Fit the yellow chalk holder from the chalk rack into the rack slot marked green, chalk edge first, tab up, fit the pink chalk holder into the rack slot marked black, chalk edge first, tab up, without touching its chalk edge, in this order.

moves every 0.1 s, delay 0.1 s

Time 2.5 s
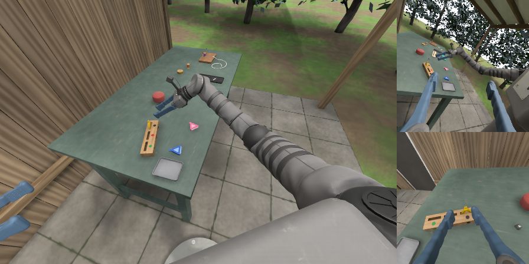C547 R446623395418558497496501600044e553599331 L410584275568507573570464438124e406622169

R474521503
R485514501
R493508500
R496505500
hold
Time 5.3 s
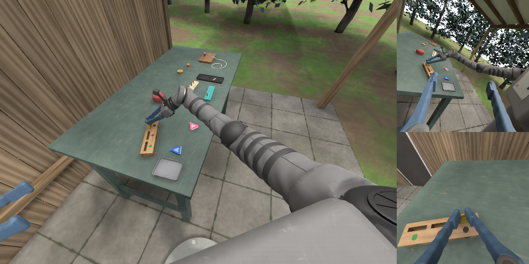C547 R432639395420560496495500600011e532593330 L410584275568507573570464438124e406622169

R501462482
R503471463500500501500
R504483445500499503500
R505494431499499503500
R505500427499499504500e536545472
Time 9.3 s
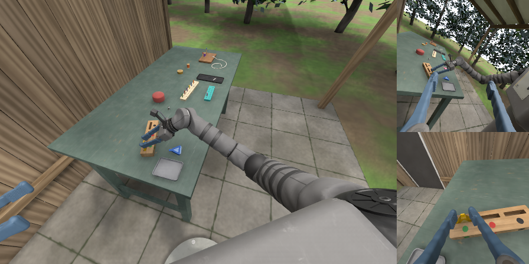C547 R434640359418557495494500600030e555619314 L410584275568507573570464438124e406622169

hold
R507486500500500500507
R516473502500501500514
R527463509500504499500e522491509
R535464518499508498500e525491508
R539474529499513497500
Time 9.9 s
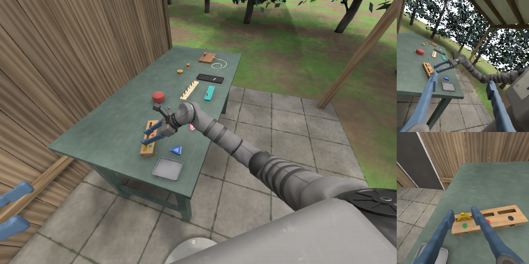C547 R440632361418557498497500600044e559617316 L410584275568507573570464438124e406622169

R541486538498518496500
R540496542498521496500
R539501543498522496500
R538504542498523496500e514501497
R537506540498523495500
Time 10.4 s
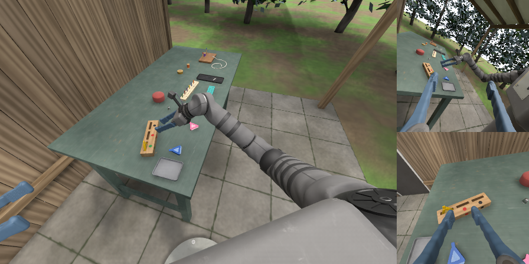C547 R456627376423562517523502597044e568615318 L410584275568507573570464438124e406622169

R535507538497524495500
R534508537497524495500e514492505
R533509537498524495500e518485510
R533509536498524495500e520479514
R532510534498523495500e518477515
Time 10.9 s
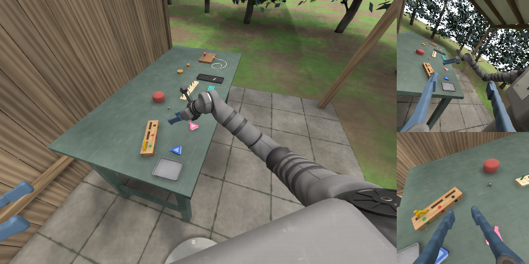C547 R470630392437567538554503584044e574613318 L410584275568507573570464438124e406622169

R532511534497523495500e514476516
R532512533497523495500e511475516
R531515532498523495500e508475516
R526522527498520496500e506478514
R521529522499516497500e504482511
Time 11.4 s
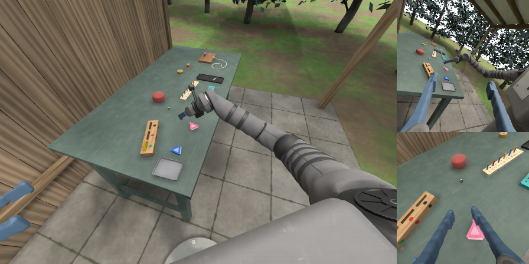C547 R483636406457573553578501562044e579604325 L410584275568507573570464438124e406622169

R513528513499510498500e502489506
R507522506e501496502
R502514502
R501509500
R500505500
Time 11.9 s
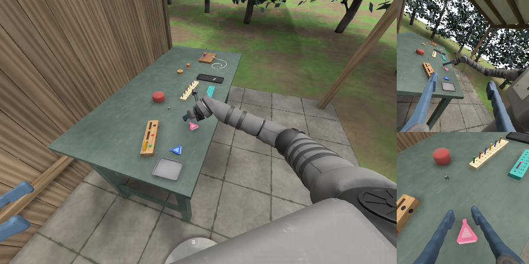C547 R487645410465574557585500553044e580599327 L410584275568507573570464438124e406622169

hold
hold
hold
R500508499500499500486
R500515498500499499479e500502499
R501520498e499503498
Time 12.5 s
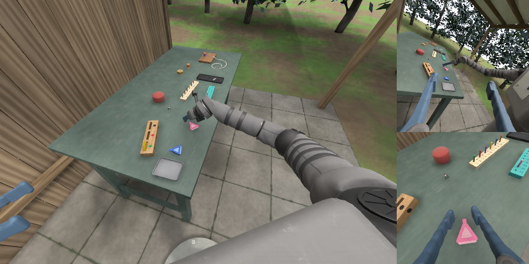C547 R487646410464574557585500553044e580600327 L410584275568507573570464438124e406622169

R500519499e499503499
R501515500
R500511500
hold
hold
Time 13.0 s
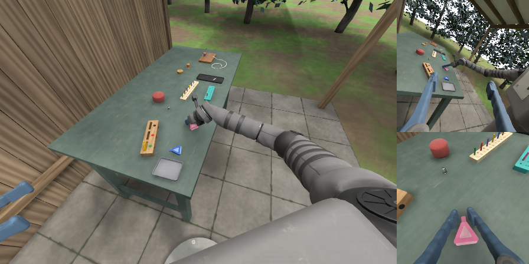C547 R487653410465575557584499554023e580601326 L410584275568507573570464438124e406622168

hold
R500503500500500500477
hold
hold
hold
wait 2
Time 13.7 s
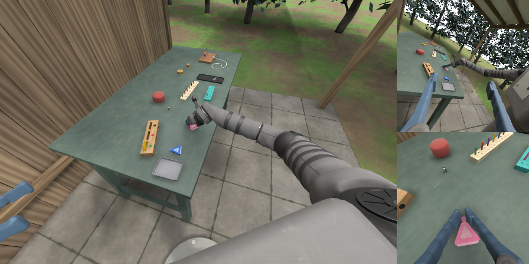C547 R487653410464574557584499554010e580601326 L410584275568507573570464438124e406622169

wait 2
R502497497500495499500
R502492494500488499500
R502490490500481500500
R502490488500477501500
R502494487499475501500
